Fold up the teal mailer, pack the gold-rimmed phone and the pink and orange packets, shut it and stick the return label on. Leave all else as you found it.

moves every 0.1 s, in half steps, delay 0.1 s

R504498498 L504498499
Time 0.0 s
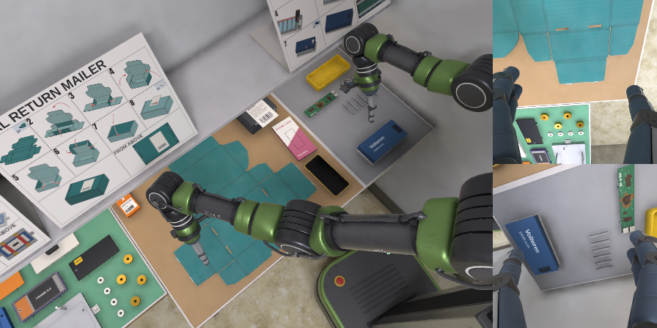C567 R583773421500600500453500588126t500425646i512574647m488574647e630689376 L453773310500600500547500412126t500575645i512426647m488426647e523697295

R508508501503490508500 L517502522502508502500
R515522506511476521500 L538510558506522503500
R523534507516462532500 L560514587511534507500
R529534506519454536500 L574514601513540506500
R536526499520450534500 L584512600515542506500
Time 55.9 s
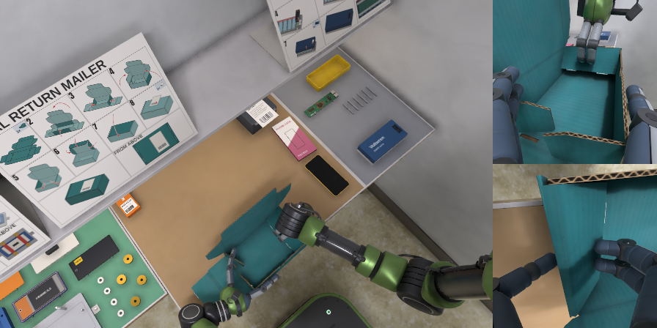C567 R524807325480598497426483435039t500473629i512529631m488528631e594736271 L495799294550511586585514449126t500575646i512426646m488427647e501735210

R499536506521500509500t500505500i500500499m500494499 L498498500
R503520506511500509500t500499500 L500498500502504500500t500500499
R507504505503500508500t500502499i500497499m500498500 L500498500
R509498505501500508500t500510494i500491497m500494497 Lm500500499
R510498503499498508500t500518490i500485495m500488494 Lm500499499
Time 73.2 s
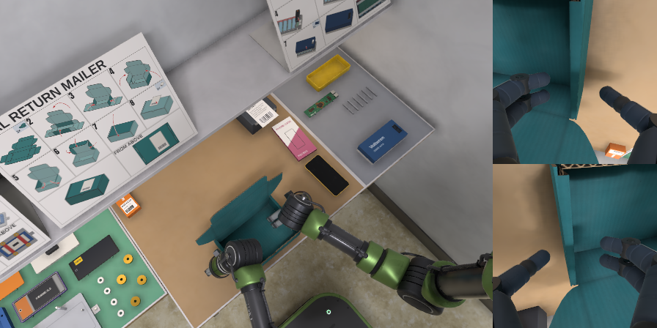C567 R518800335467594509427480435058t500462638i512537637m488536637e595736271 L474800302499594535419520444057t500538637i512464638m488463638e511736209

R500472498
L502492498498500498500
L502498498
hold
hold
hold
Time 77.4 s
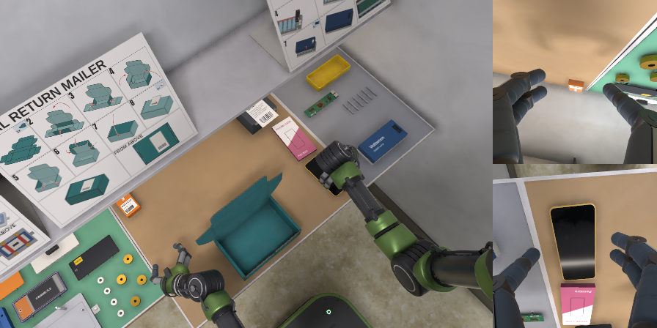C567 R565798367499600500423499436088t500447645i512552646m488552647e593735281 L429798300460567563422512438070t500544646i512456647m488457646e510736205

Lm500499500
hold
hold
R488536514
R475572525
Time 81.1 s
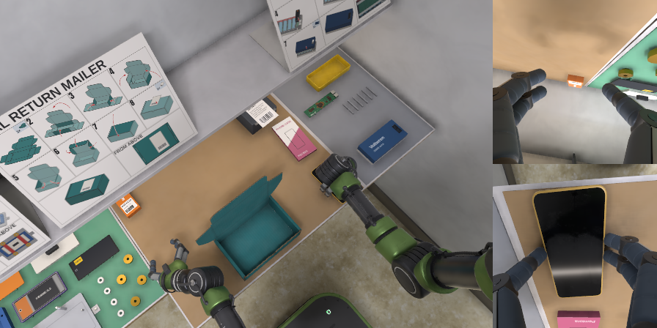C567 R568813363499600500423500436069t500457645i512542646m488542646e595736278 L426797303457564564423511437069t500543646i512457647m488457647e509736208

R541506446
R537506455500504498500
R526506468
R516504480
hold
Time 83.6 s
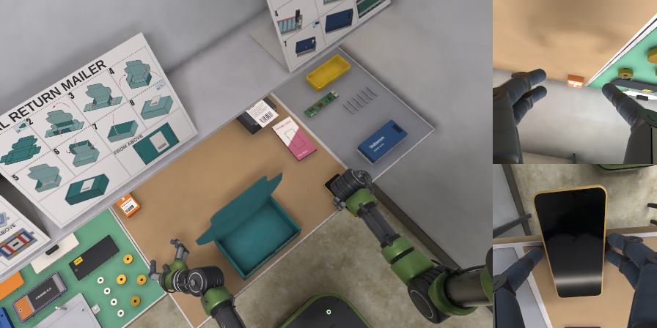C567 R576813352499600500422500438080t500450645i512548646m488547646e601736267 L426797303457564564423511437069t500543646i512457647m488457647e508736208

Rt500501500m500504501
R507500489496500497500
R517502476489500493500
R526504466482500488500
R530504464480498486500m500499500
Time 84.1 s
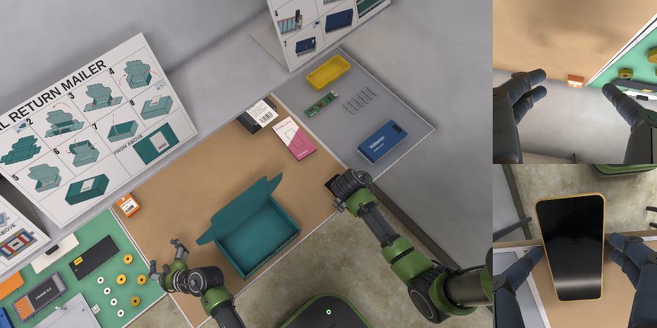C567 R578813350501600497422499438082t500451645i512548646m488551647e601736266 L426797303457564564423511437069t500543646i512457647m488457647e508736208

R524506471485498490500
R516510480491500493500
Rm500498500
Rm500498500
hold
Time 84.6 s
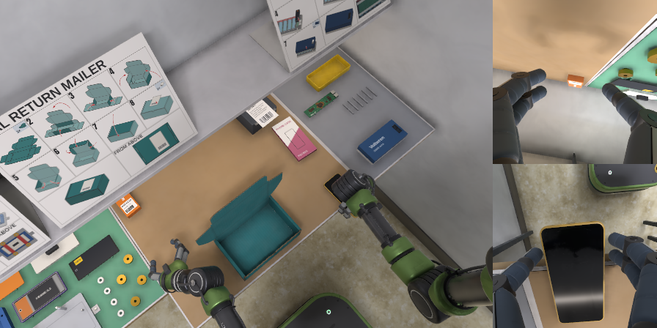C567 R581814346507599488422498438081t500451645i512548646m488550647e601736266 L426797303457564564423511437069t500543646i512457647m488457647e508736208

Rt500501500i500499500
R502500498t500506500i500495500m500495500
hold
Rt500506500i500494500m500495500
Rt500500501i500495500m500495500
Rt500499500i500499500m500495500
Rt500502500m500499500
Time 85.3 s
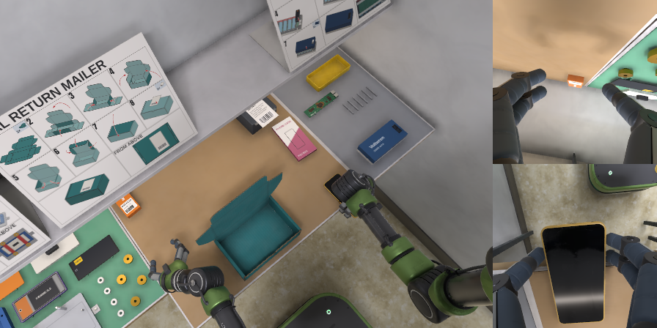C567 R581814346507599488422498438072t500455645i512544646m488545647e601736267 L426797303457564564423511437069t500543646i512457647m488457647e508736208

Rt500515499i500491500m500493500
Rt500526495i500483498m500485498
Rt500530493i500477497m500479497
Rm500478497
Rt500528493i500475496m500476496
Rt500528494
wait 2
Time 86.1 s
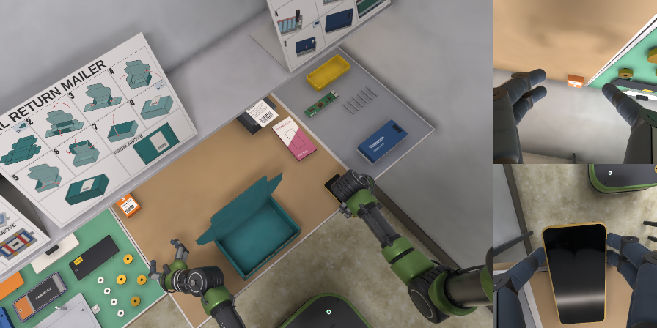C567 R581814346507599488422498438068t500459645i512543646m488543647e601736267 L426797303457564564423511437069t500543646i512457647m488457647e508736208

R500480498500498500500
R496462497500496500500
R477444493500484502500
R454440486501468506500
R433438480501456508500
R422440476501448508500
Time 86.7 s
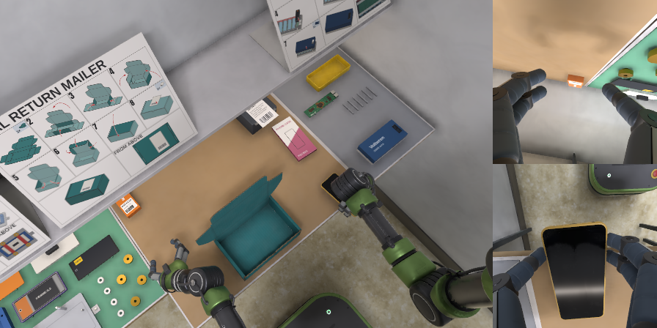C567 R578807345507599489427497432068t500459645i512543646m488543647e602736264 L426797303457564564423511437069t500543646i512457647m488457647e508736208

R418442476503446508500
R416446473503444510500
R416450473503444508500
R414454473503444508500
R412460471502444504500
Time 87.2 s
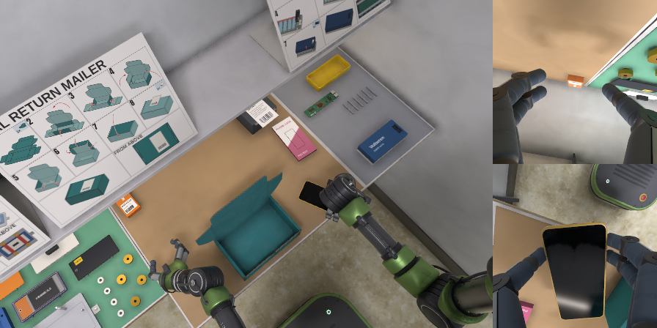C567 R562796340506600493456496410068t500459645i512543646m488543647e606736261 L426797303457564564423511437069t500543646i512457647m488457647e508736208

R411468469504444501500
R407476468504444499500
R405482468504444498500
R403486468504444498500
R403490468501444496500
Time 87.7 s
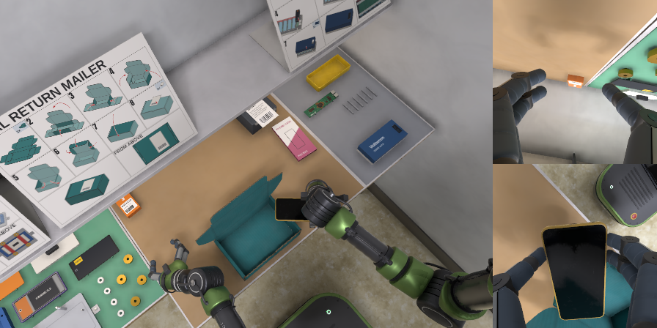C567 R541789334508600498501498400067t500459645i512543646m488543647e605736264 L426797303457564564423511437069t500543646i512457647m488457647e508736208

R401492468501444496500
R399496471501444496500
R399502471501444496500
R402512472501446496500
R416532475500454498500
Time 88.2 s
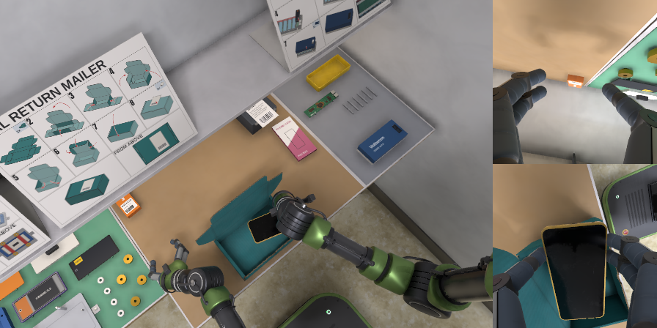C567 R520788328512599504541499409067t500459645i512543646m488543647e597736269 L426797303457564564423511437069t500543646i512457647m488457647e508736208

R435556480500464500500
R462578487500478500500
R483588494
R498578498
R504562499
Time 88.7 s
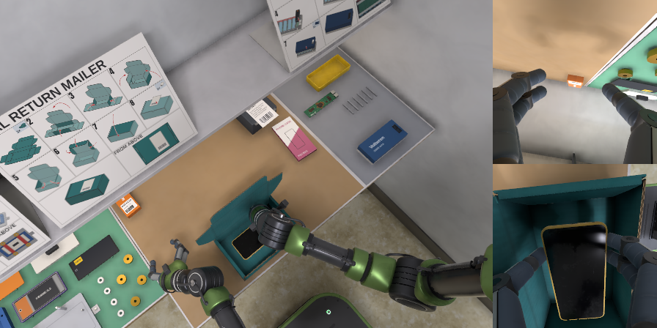C567 R506798324513599508562498422067t500459645i512543646m488543647e589736272 L426797303457564564423511437069t500543646i512457647m488457647e508736208

R504548499
R502542498498500502500t500521497i500481498m500482498
R502528498t500507500i500493500m500494500
Rt500499500i500501500m500501500
Rt500498500i500502500m500502500
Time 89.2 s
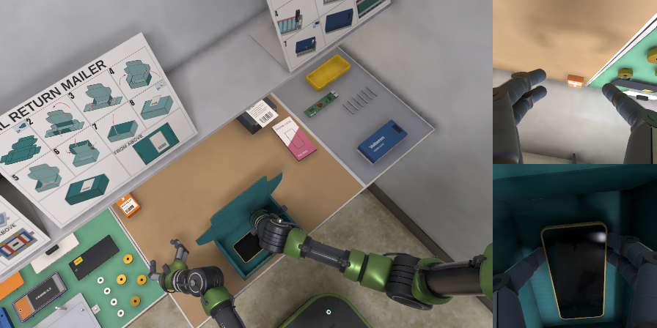C567 R506812324513599507563498422069t500458645i512543646m488544647e587735273 L426797303457564564423511437069t500543646i512457647m488457647e509736208

Rt500498500i500503500m500503500
Rt500497500i500504500m500505500
Rt500494500i500504500m500508500
Rt500493500m500508500
Rt500494500i500501500m500508500
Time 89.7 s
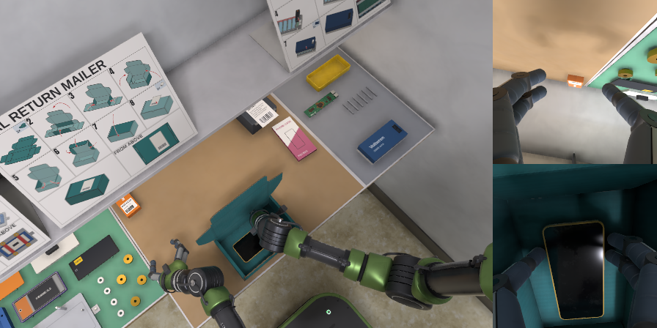C567 R506812324512599507563498422077t500453645i512548646m488546646e587735273 L426797303457564564423511437069t500543646i512457647m488457647e508736208

Rt500495500m500506500
hold
Rt500498500
Rt500502500i500498500m500499500
R502500500t500509500i500494500m500493500
R502494500t500517499i500488500m500487500
R504462499t500519499i500488500m500485500
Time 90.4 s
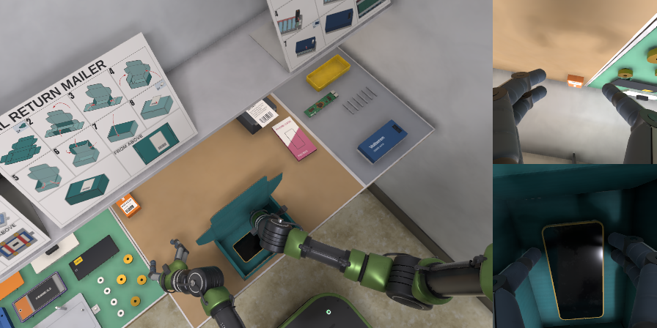C567 R506812324512599507563498422083t500450645i512547646m488552646e588735273 L426797303457564564423511437069t500543646i512457647m488457647e508736208

R504424499t500512499i500490499
R504396498t500498500i500499500m500501500
R508388501500504502500t500492501i500505500m500502500
R532410512501522504500t500484501i500514501m500510500
R560436527501542508500t500481500i500519500m500515500
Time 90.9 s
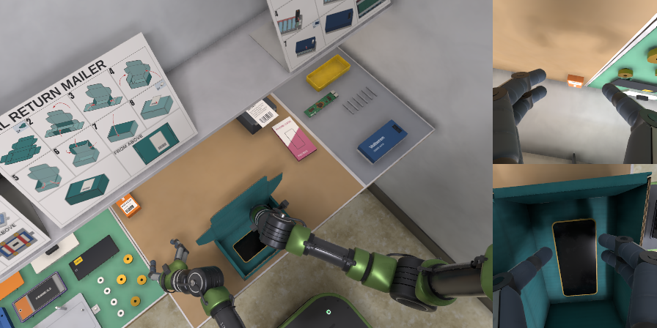C567 R506797324511599507562499422061t500461645i512538646m488541647e590736272 L426797303457564564423511437069t500543646i512457647m488457647e508736208

R582466542502560512500t500485500i500515500
R591484549500568514500 L498496500
R592496555500570514500 L482484500
R588500557500570514500 L460470503
R584504560502572514500 L446458505
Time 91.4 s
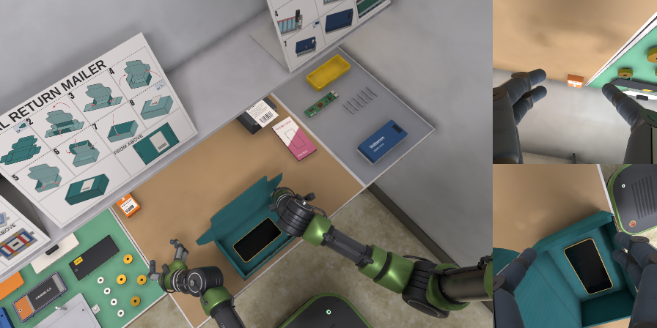C567 R522789332505600504527502404096t500443646i512556647m488556647e598736269 L426797303457564564423511437069t500543646i512457647m488457647e508736208

R582506560502572514500 L444458505
R581512562504572512500 L460470503
R580516560504572512500
R580522560504572512500
R580524560504570512500
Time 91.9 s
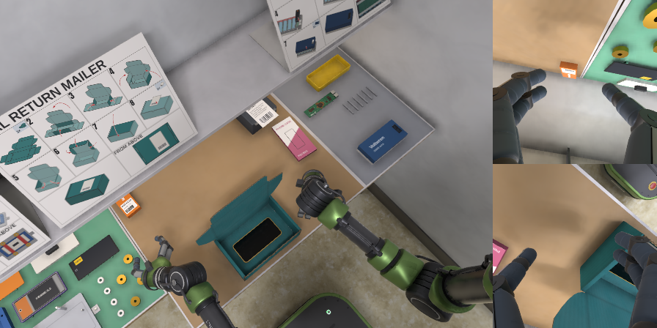C567 R539791346496600504473503404096t500443646i512556647m488556647e600736268 L416790304457564564423511437069t500543646i512457647m488457647e505735212

R580526560504570512500
R579526562504570512500
R578526560504572512500
R574526557504568512500
R554516539503548508500
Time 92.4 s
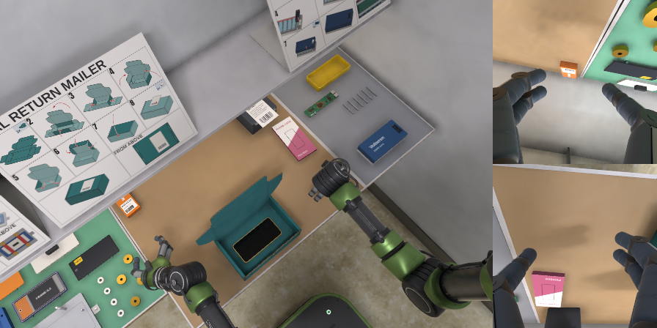C567 R556796359490599510428499430096t500443646i512556647m488556647e598736271 L416790304457564564423511437069t500543646i512457647m488457647e505735212

hold
R508500503502508500500
hold
hold
hold
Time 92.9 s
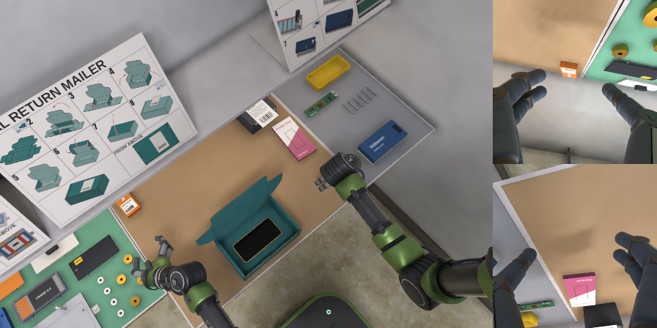C567 R562798365489598514415497447096t500443646i512556647m488556647e597736273 L416790304457564564423511437069t500543646i512457647m488457647e505735212

B506499500
B517497500
B531495500
B541494501
B549493501
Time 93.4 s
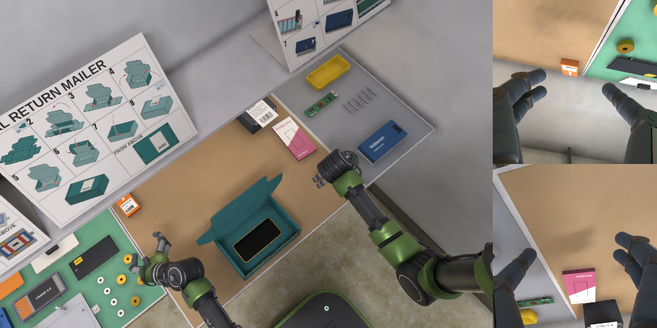C567 R560798369489598514415498447096t500443646i512556647m488556647e594736279 L413789308457563564423511437069t500543646i512457647m488457647e501735217

R497504506 B553493501
B553492501
B550493501
B544493500
B536495500
